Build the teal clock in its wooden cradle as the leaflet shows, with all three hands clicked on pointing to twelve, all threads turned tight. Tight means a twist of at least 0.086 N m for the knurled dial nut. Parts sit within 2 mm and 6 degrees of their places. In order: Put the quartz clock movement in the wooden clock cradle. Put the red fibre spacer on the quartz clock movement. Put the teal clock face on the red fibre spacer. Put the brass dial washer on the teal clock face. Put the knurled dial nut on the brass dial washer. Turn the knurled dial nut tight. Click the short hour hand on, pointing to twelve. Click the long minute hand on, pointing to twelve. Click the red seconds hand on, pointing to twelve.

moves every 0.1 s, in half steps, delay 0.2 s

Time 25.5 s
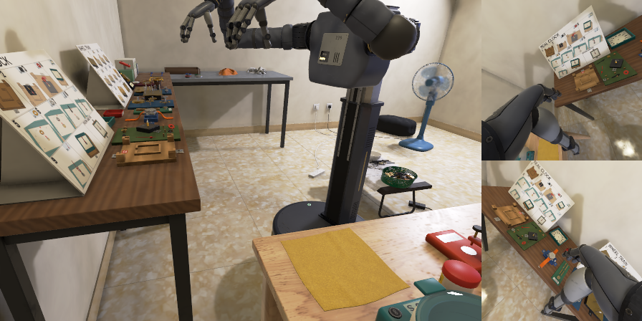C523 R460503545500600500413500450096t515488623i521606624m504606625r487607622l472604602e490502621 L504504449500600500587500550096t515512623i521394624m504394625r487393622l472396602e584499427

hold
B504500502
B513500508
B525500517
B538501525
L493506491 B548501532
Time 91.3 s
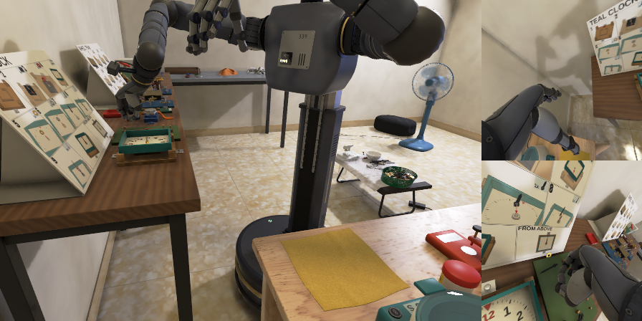C523 R415562462500600500418500557000t517539606i519554608m506544574r490540566l479539560e433482522 L489504385500600500570500572096t515512623i521394624m504394625r487393622l472396602e572499386

R477510506491524507500t500494500
R477510506491524507500
R479510506493526507500
R482510504493524507500
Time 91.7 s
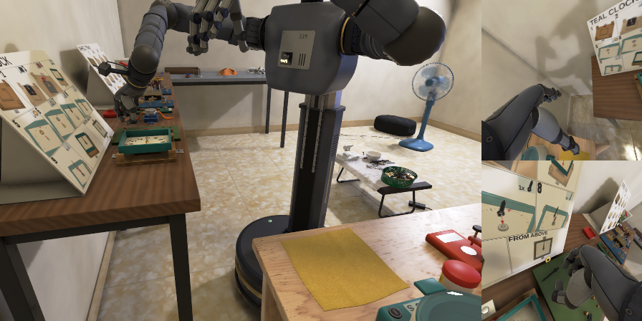C523 R410564463494600494429500571015t518526607i517568608m506544574r490540566l479539560e433485521 L489504385500600500569500572096t515512623i521394624m504394625r487393622l472396602e572499386

R480510504493524507500
R480512504493524507500
R480512504495524510500
R478510504495524510500
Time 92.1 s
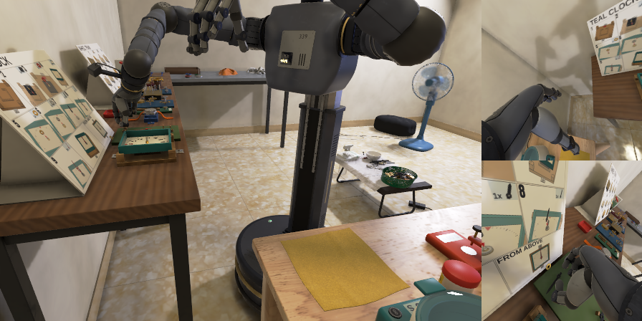C523 R405567464488599491444500583015t518526606i517568608m506544574r490540566l479539560e433488520 L489504385500600500569500572096t515512623i521394624m504394625r487393622l472396602e572499386

R478512504495524510500
R480514502495524510500
R484514501495526510500
R488514501497524510500
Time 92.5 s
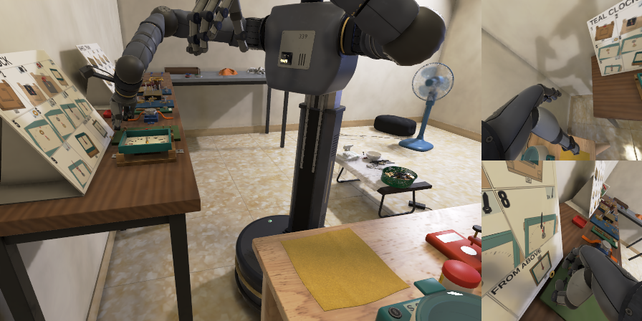C523 R401569464480597491457500590015t518526606i517568608m506544574r490540566l479539560e433490518 L489504385500600500569500572096t515512623i521394624m504394625r487393622l472396602e572499386

R492516499497520508500
R496512500497514506500
hold
R500500500
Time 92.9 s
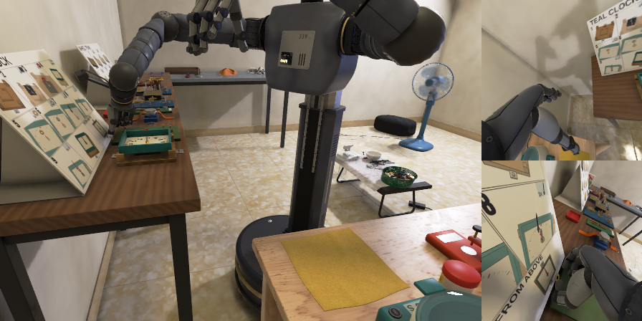C523 R398572464472596492474500597015t518526606i517568608m506544574r490540566l479539560e434495514 L489504385500600500569500572096t515512623i521394624m504394625r487393622l472396602e572499386

hold
hold
R500504500
R500510500
R502514502
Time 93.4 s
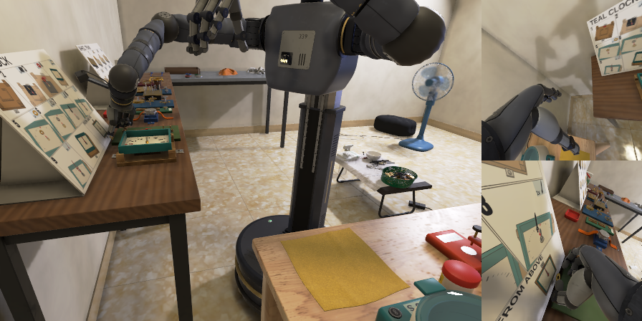C523 R398573464472596492474500597015t518526606i517568608m506544574r490540566l479539560e434495513 L489504385500600500569500572096t515512623i521394624m504394625r487393622l472396602e572499386

R502514502
R500512502
R500508500
R500504500
